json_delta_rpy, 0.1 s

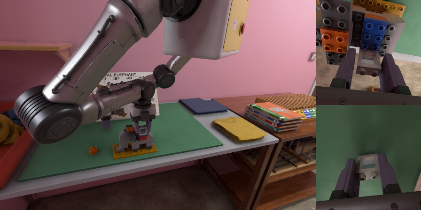R 457 100 43, 0 0 -100, 83 -56 0, 31. L 180 127 132, 0 0 -100, -60 -80 0, 39. Base. Camera -194 586 486, 51 -77 -38, -83 -56 4

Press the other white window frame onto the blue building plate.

{"right": {"grip": 0.00}, "left": {"grip": 0.49}}
